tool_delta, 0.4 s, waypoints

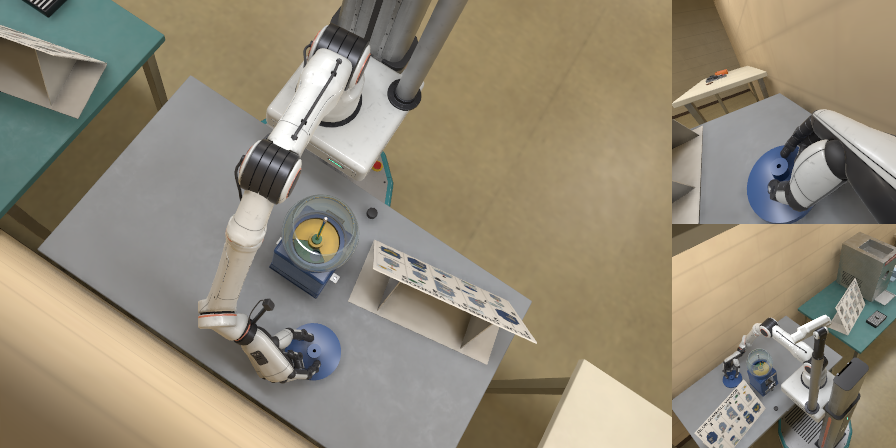R 145 1486 94, 72 67 20, 27 0 -96, 26, tips 21 34 177, 22 101 178, 9 62 105, -14 57 94, -31 55 85. Base. Camera 2263, 13 95 28, 99 -14 0

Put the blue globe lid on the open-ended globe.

R500500499500500501491t500506500i500493500m501500500r500500500l501500500 B501500500
